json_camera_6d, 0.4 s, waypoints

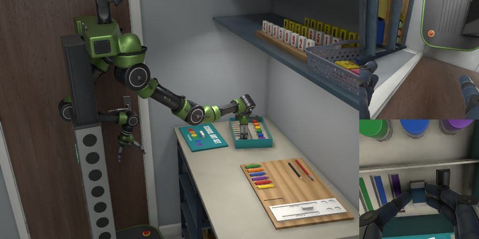R 352 93 2135, 3 92 40, 0 40 -92, 22, tips 0 -21 145, 12 18 146, -12 18 147. L -279 212 2222, 24 85 46, -91 37 -21, 126, tips 0 75 145, 12 -74 147, -12 -74 147. Base. Camera 1857, -4 -91 -41
{"right": {"position": [0.352, 0.093, 2.135], "rotation": [1.000, -0.027, -0.007, 0.004, 0.399, -0.917], "gripper": 0.022, "thumb": [0.000, -0.021, 0.145], "index": [0.012, 0.018, 0.146], "middle": [-0.012, 0.018, 0.147]}, "left": {"position": [-0.279, 0.212, 2.222], "rotation": [0.345, 0.369, -0.863, -0.908, 0.366, -0.207], "gripper": 0.126, "thumb": [0.000, 0.075, 0.145], "index": [0.012, -0.074, 0.147], "middle": [-0.012, -0.074, 0.147]}, "base": [0.000, 0.000, 0.000]}

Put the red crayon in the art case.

{"right": {"position": [0.350, 0.050, 2.109], "rotation": [1.000, -0.027, -0.007, 0.004, 0.399, -0.917], "gripper": 0.025, "thumb": [0.000, -0.021, 0.145], "index": [0.012, 0.021, 0.146], "middle": [-0.012, 0.021, 0.147]}, "left": {"position": [-0.279, 0.212, 2.222], "rotation": [0.345, 0.370, -0.862, -0.907, 0.366, -0.206], "gripper": 0.126, "thumb": [0.000, 0.075, 0.145], "index": [0.012, -0.074, 0.147], "middle": [-0.012, -0.074, 0.147]}, "base": [0.000, 0.000, 0.000]}
